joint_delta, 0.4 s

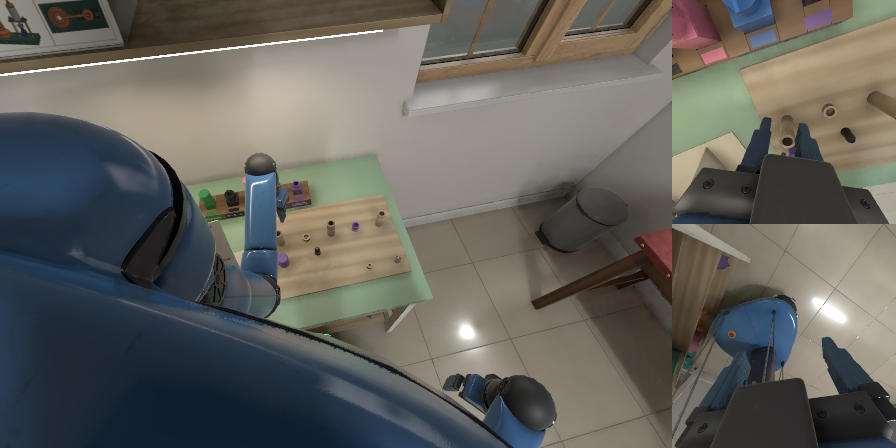R joints 7 -33 136 0 -103 -2, 230 -235 131, 0 0 -100, -8 -100 0, 94. L joints 34 9 97 0 -106 -19, 415 444 119, -1 0 -100, 26 -97 0, 33. Torso joints 731. Base. Head 30 59. Camera 88 34 891, 44 26 -86, 50 -87 0

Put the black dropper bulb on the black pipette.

L380424567505510799500 B500500500
